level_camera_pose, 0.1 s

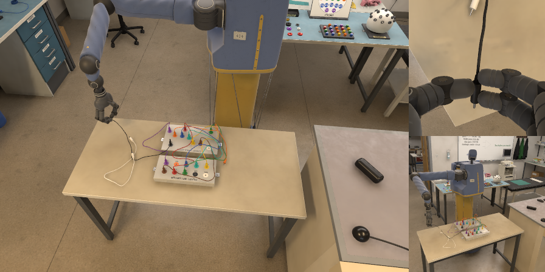R -548 1131 1081, 2 100 -5, -54 -3 -84, 3, tips 0 -15 159, 15 10 160, -15 12 161. Base. Camera 1249, 0 77 64, 100 0 0
R363783520502600495446497416003t500500500i500500500m500500500 B500500500

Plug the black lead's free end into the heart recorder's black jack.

R375774512521597490455500411000t500510494i500493496m500490494
